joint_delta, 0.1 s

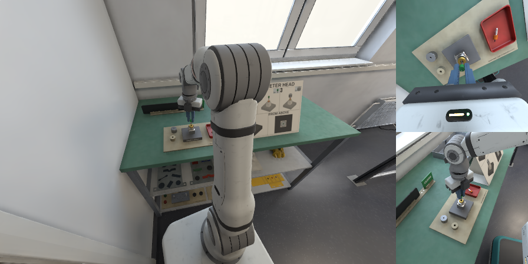R joints 5 14 101 0 65 -149, 540 -41 127, -1 0 -100, -58 -81 1, 12. Torso joints 383. Camera 1 121 560, 68 -26 -68, -35 -94 0

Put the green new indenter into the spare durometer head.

R500503500500497500488
